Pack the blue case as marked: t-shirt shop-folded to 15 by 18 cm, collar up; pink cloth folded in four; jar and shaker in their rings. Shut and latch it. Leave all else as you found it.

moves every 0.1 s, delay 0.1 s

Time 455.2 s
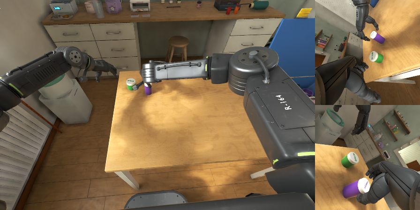C552 R486614377511596525456483588051t513509604i518571605m503573605r489573602l477574591e558551317 L435608378484595526414500448071t512503605i518419606m503419606r489418602l476418589e397560287

R501505499
Rt500499500
R501501499
hold
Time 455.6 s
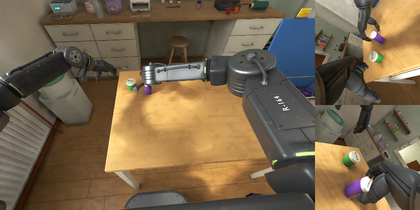C552 R486616377511596525455483588051t513508604i518571605m503572605r489572602l477573591e558552317 L435608378484595526414500448071t512503605i518419606m503419606r489418602l476418589e397560287

Rm500499500r500499500
hold
Rt500502500i500498500m500497500r500497500l500498500
Rt500506500i500497500m500499500
Rt500503500m500498500l500497500
Rt500503500i500498500r500497500l500497500
Rt500509499i500495500m500496499r500496500l500496500
Rt500502500i500496500m500496500
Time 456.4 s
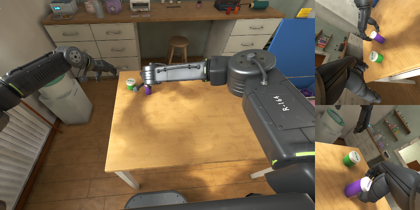C552 R486616377511596525455483588043t513512604i518568605m504569605r489568602l477569591e558552317 L435608378484595526414500448071t512503605i518419606m503419606r489418602l476418589e397560287

Rt500506500i500496500
Rt500498500i500499500
Rt500500501i500498500m500498500r500498500l500498500
Rt500504500i500498500r500494500l500494500
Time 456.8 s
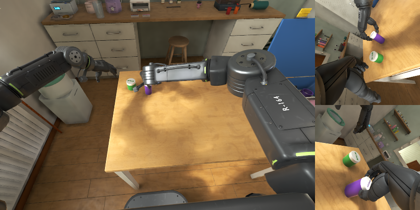C552 R486616377511596525455483588036t513516604i518564605m504565605r489565602l477567591e558552317 L435608378484595526414500448071t512503605i518419606m503419606r489418602l476418589e397560287

Rt501513498i500494499m500496499r500498500l500498500
Rt501519495i500491498m500495498r500496500l500496500
Ri499490498
Rt501517495i499490498m500494498
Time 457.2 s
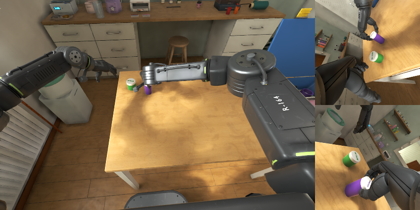C552 R486616377511596525455483588032t513519604i518563605m503564605r489561602l477562591e558552317 L435608378484595526414500448071t512503605i518419606m503419606r489418602l476418589e397560287

Rt501513497i499491499m500494499
Rt501510498i500493499m500495499
hold
hold
Rt500513497i499490498m501493499r500499500
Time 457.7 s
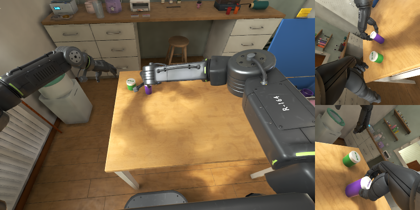C552 R486616377511596525455482588032t513519604i518563605m503564605r489559602l477561591e558552317 L435608378484595526414500448071t512503605i518419606m503419606r489418602l476418589e397560287

Rr500498500l500498500
hold
hold
R501498499
R501495499
